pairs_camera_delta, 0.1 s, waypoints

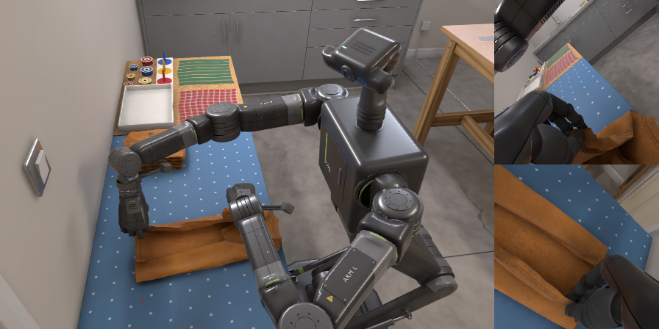R -294 183 1097, -7 54 84, 21 83 -52, 0, tips 15 39 125, 21 53 126, 5 53 126, -13 47 121, -28 49 109. L -2 127 1095, -4 54 84, 7 84 -54, 0, tips 18 -49 120, 25 -60 126, 4 -55 124, -13 -51 121, -28 -54 110. Base. Camera 1714, 2 -75 -66

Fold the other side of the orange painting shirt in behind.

R: position x=+4 y=+15 z=-5 rotation rx=+2.1 ry=-0.4 rz=+0.6 thumb thumb_x=+4 thumb_y=+38 thumb_z=-19 index index_x=-2 index_y=-22 index_z=-10 middle middle_x=+0 middle_y=-10 middle_z=-5 ring ring_x=+0 ring_y=+0 ring_z=+0 little little_x=+0 little_y=+0 little_z=+0 | L: position x=+10 y=+35 z=-9 rotation rx=+2.7 ry=+3.5 rz=+3.4 thumb thumb_x=+1 thumb_y=-18 thumb_z=-10 index index_x=-4 index_y=+20 index_z=-8 middle middle_x=+0 middle_y=+6 middle_z=-3 ring ring_x=+0 ring_y=-1 ring_z=+0 little little_x=+0 little_y=-1 little_z=+0 | base forward=+0 left=+0 turn_left=+0.0
